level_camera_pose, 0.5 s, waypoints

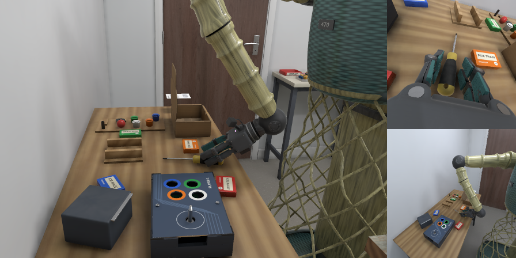R 66 461 902, -82 57 8, 10 0 100, 44. Base. Camera 495, 1 38 92, 100 -3 0
R516615475418557508510500600044 B500500500

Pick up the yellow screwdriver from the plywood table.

R517617475418557507509500600034
